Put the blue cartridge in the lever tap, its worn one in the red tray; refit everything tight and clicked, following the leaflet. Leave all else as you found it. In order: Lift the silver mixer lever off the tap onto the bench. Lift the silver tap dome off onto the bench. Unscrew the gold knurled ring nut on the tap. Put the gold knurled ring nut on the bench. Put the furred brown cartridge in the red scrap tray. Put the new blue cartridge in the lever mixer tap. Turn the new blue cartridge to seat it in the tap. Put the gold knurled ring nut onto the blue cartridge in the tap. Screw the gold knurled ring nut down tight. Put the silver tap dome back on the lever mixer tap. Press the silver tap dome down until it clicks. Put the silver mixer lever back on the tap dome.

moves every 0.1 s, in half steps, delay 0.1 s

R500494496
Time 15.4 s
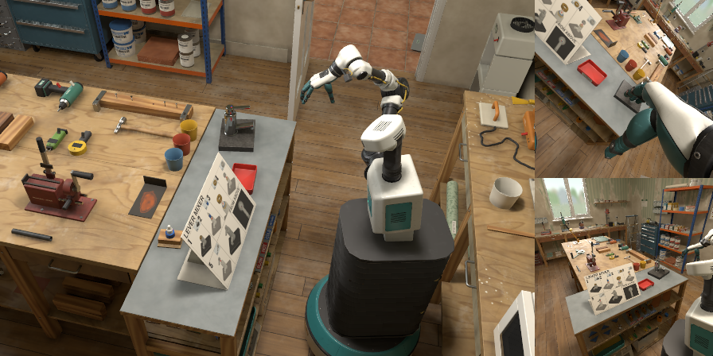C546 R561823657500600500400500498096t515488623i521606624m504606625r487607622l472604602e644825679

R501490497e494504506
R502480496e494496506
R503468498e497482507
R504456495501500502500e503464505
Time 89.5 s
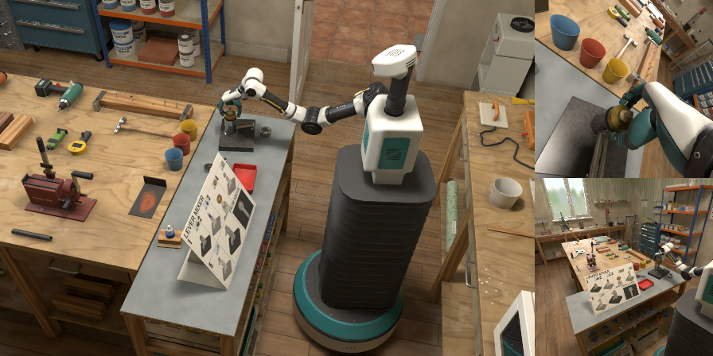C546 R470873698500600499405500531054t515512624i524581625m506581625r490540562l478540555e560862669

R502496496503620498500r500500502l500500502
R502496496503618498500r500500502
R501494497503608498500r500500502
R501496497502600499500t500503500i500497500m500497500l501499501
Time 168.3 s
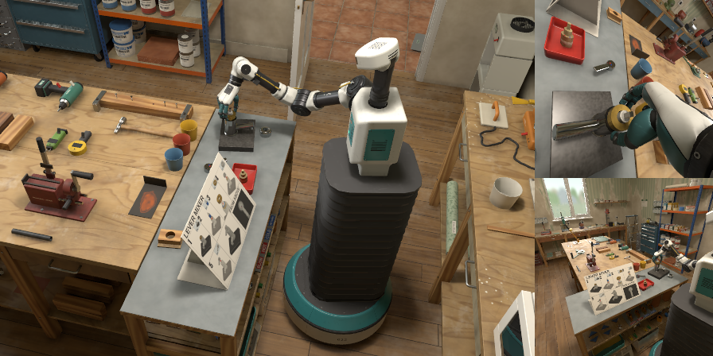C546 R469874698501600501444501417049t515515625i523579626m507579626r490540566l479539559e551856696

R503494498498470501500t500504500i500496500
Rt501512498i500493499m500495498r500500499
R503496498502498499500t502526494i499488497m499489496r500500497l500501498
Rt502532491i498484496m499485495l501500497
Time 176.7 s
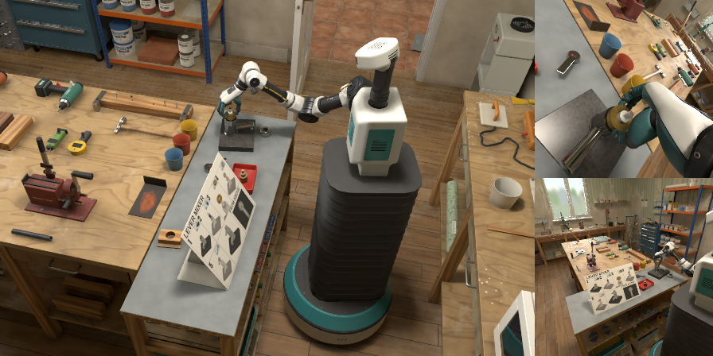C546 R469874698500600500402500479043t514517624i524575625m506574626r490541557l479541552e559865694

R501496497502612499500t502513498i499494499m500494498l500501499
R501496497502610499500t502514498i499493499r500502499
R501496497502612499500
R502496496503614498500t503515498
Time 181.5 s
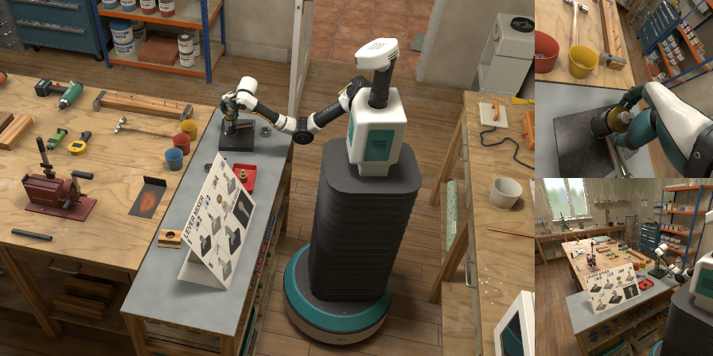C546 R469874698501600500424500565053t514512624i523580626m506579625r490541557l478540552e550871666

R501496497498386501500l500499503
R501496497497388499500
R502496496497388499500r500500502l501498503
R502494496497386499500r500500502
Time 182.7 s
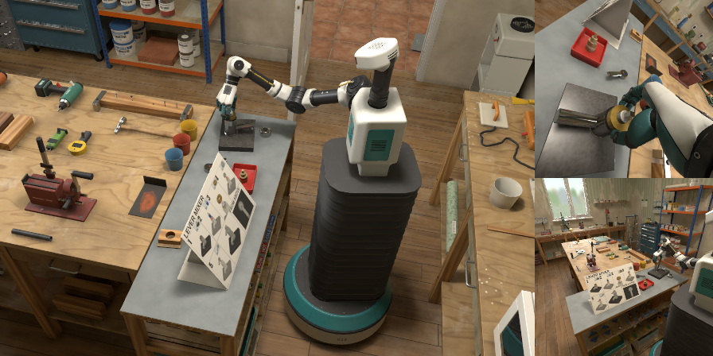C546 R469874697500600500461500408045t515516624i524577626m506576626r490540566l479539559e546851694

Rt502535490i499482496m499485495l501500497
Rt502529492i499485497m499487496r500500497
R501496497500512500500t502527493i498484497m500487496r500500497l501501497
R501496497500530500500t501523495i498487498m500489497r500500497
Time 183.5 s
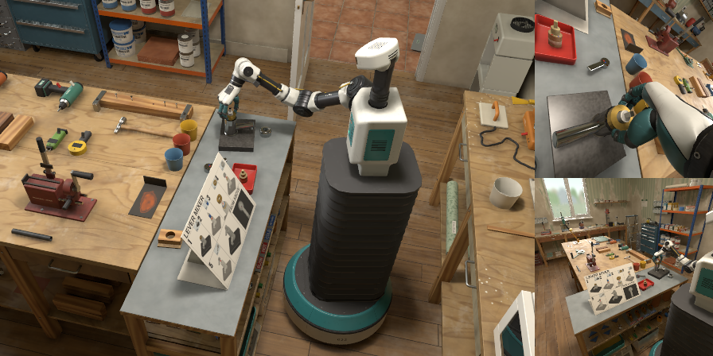C546 R469874698501600500422501438043t515518624i524575625m506575625r491540559l479540553e554858697

R501496497501614502500t501510498i499494499m500496499
R501496497500610500500t501517498i499492499m500494499r499502499l500501499
R501496497500610500500t502523495i498489498m500491498l500501499
R501496497502610499500t503524495
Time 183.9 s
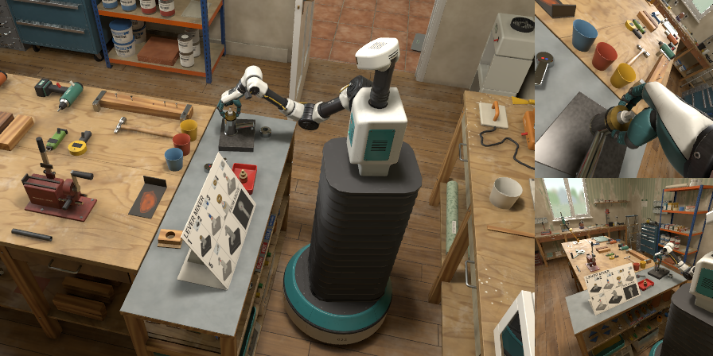C546 R469874698500600499401500512043t514517624i524575625m506575625r490541557l478541552e559869687

R501496497503612498500t503522496m500492498r500501499
R499496498503614498500t503520496i499491498m500493498
R499494498502616499500t503518497i499492499m500494499r500501499
R501494497502616499500t503517497i499493499m500495499
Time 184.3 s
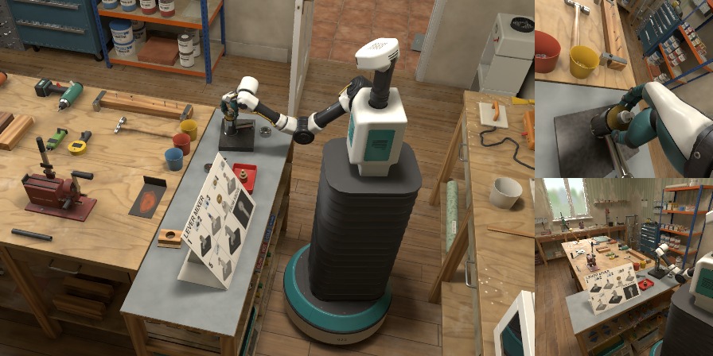C546 R470874698500600499438500579042t514517624i524574625m506574625r490542556l478541551e551871666

R501494497502598499500t503516497
R499494498502572499500t503515498i499494499m500496499
R499494498501530497500t502507499i500497499m500498499
R501496497501490497500t501500500i500501500m501500500
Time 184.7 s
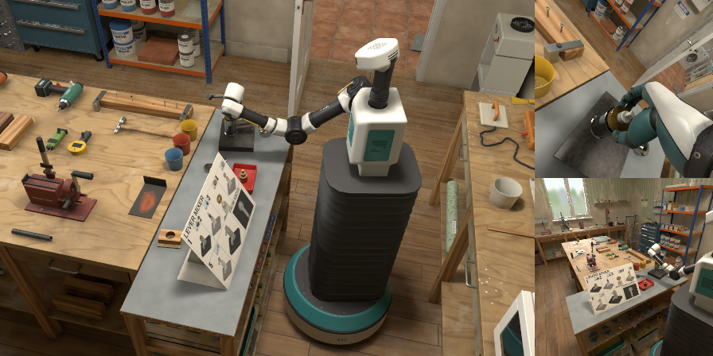C546 R469874698499600500494500600043t513516624i524574625m506575625r490543556l478541551e541863658

R501496497499448498500t501498500i500503500m500502500
R501496497499412498500t501496500i500504500m500504500
R502498499499390498500t500496500i500506500m500506500r500499502l500499501
R504498500500384500500t501497500i500504500r500499504l500499503
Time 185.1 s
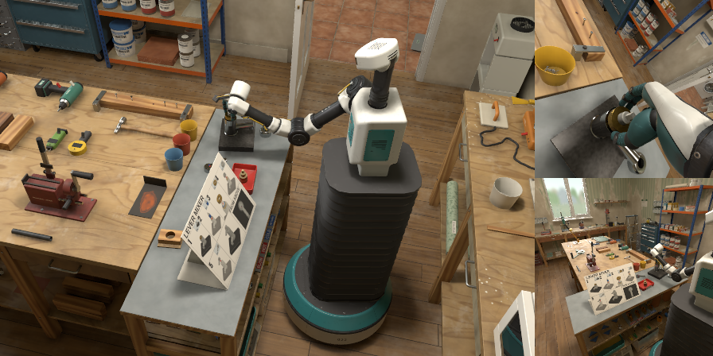C546 R469874698501600500454500589050t514513624i524578625m506578625r490543556l478541551e545867660

R503496498498384501500t501500500m500502500r500497505l501497504
R502496496498388501500r500499506l501499505
R502498496499388498500
R502498496499388498500r500501503l500500503
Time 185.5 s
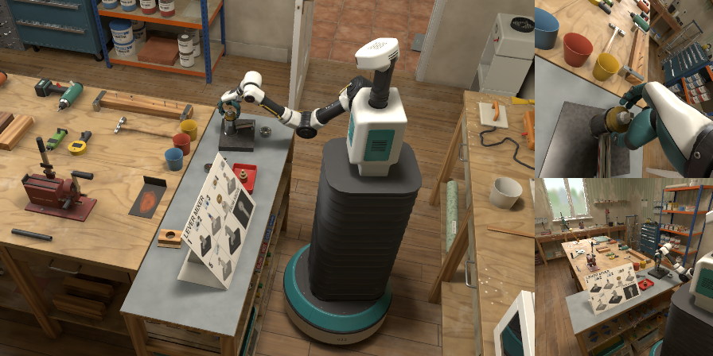C546 R469874698500600501404500530054t515512624i524581625m506581625r490540563l479539556e555872676

R502496496497388499500r500500502
R502496499496384500500l500500502
R503496498497386499500r500499501
R502496499497384499500
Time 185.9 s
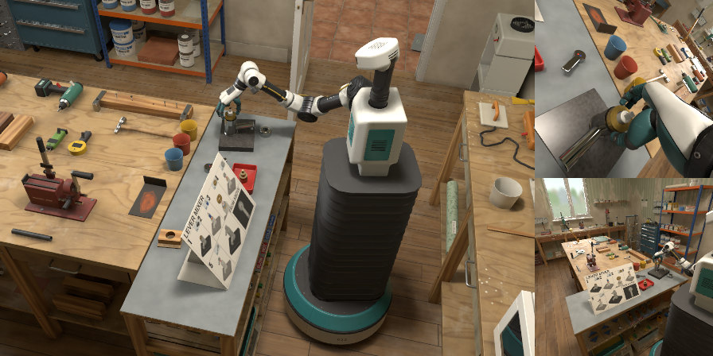C546 R469874698501600501412501453054t515512624i524581625m506581625r490541565l478539559e558864694

R502494496497396499500t500505500i500495500m500495500
R502494496496422500500
Rt500505500i500495500m500495500
R504496500500502500500t500499500i500499500m500499500
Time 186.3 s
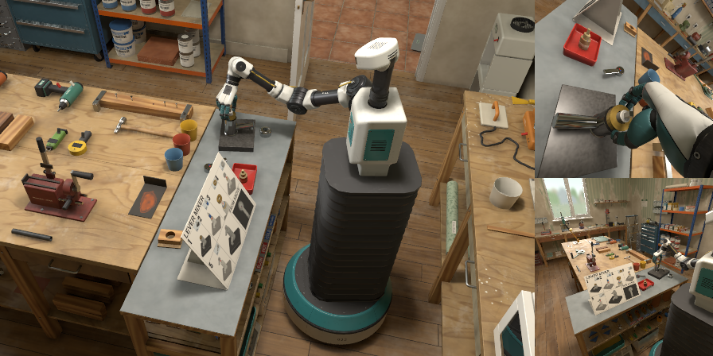C546 R469874698500600500457500410046t515515624i524577625m506577625r490540566l478539560e547853695

R504496500500538500500t501513498i499494499m500495498r500500499l501500499
R504496500500566500500t502527494i499487498m500488496r500500497l501500497
R503496498500576500500t504537489i498482496m500483495
R502496496500564500500t504532490m500485495r500500497l501500497
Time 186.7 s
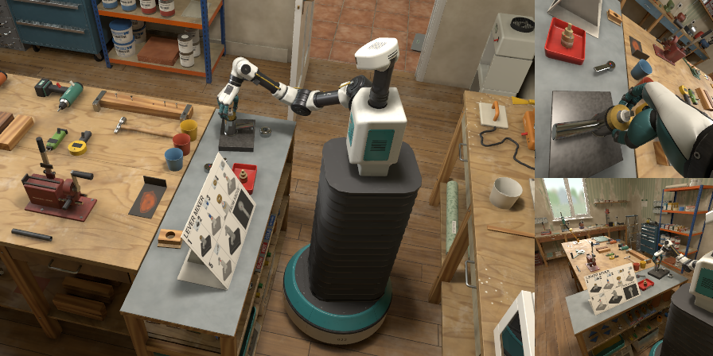C546 R469874698501600500432500427042t514519624i524576625m506575625r490540564l479539558e552856696

R502496496500534500500t502518497i499491499m500491498r500500499l500500499
R501496497501498502500t501501500i500499500m500499500r500500501l500500501
R501496497500462500500t501498500i500502500m500502500r500500502
R501496497500434500500t500496500i500504500m500504500
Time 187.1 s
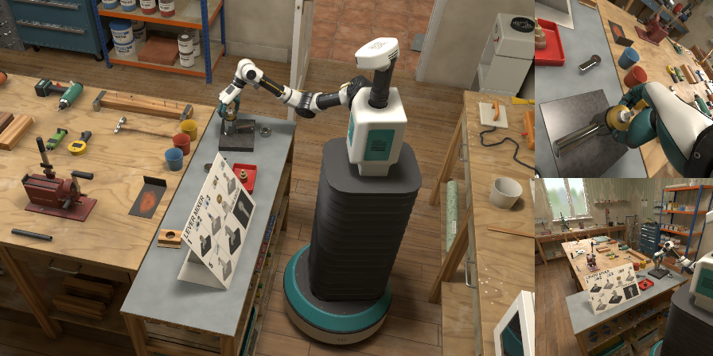C546 R469874698500600500421500439044t514517624i524577625m506576625r490540563l479539557e556860697

R502496496500424500500t501515498i499493499m500494499r500501502l500500502
R502496496500436500500t503530493i498485498m500486497r500501499l500500499
R502494496500458500500t504542486i498479496m499481494r500500497l500500497
R502494496500480500500r500500497
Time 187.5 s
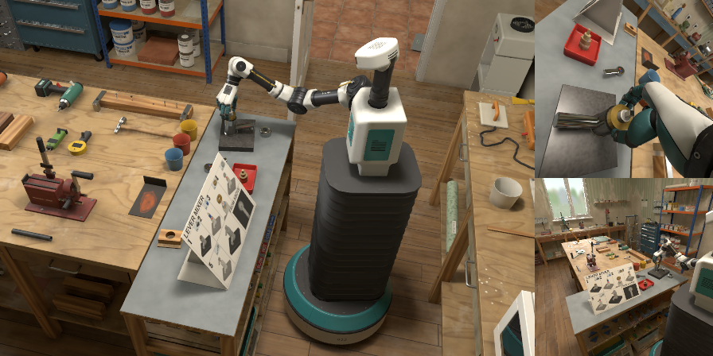C546 R469874698501600500457500410042t515518624i524576625m506575625r490540564l479539557e547853695

Rr500500497l501501498
Rr500500497l501501498
Rl501501498
R502496496500502500500r500501497l500500498
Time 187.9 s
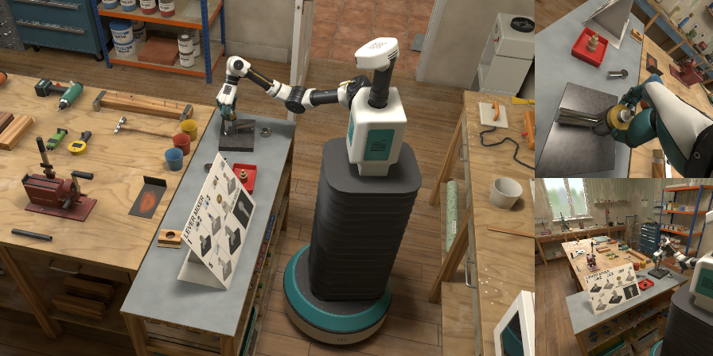C546 R469874698501600500461500408041t515519624i524576625m505575625r490540560l479540554e545851694

R502496496500514500500
R503496498500532500500l500501498
R502496499501554502500r499501499
R502496499501568502500
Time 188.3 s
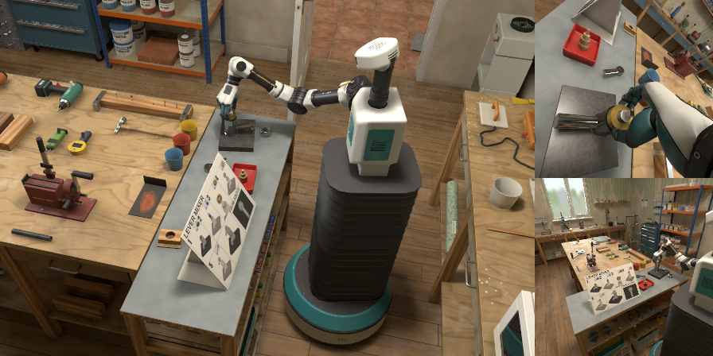C546 R469874698501600500448501414041t514519624i524575625m505575625r490541557l479541552e547853695

R502496499501562502500
R501496497500546500500r500501499l500501500
R501496497500534500500
R501496497500532500500
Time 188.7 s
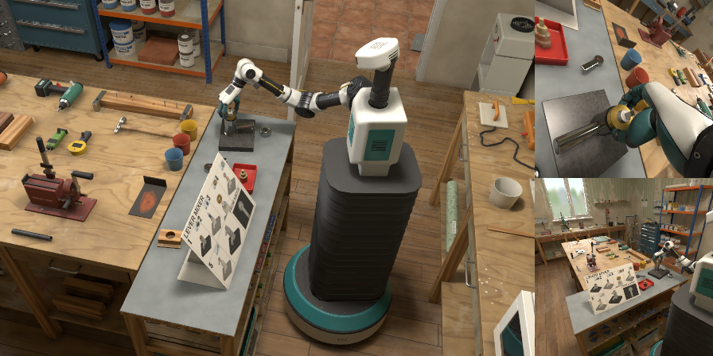C546 R470874698501600500420501440041t514519624i524575625m505575625r490542556l478542551e556860697

R501496497501532502500
R501496497501532502500
R499494498500532500500
R499496498500532500500
